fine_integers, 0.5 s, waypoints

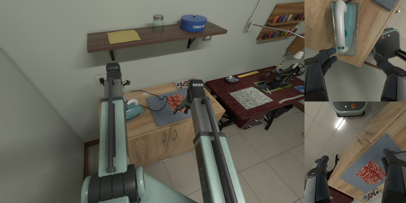R 555 58 212, 0 0 -100, 0 100 0, 126, tips 0 -75 146, 12 74 147, -12 74 147. L 449 465 252, 0 0 -100, -40 -92 0, 90, tips 0 54 146, 12 -53 146, -12 -53 147. Camera 31 36 856, 61 30 -73, 44 -90 0
55472,5785,21171,-1,31416,-20,12610,0,-7487,14559,1151,7361,14675,-1152,7361,14675,44862,46520,25234,-30734,6392,1,8967,0,5397,14569,1152,-5277,14641,-1151,-5283,14667

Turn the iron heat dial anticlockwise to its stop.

done
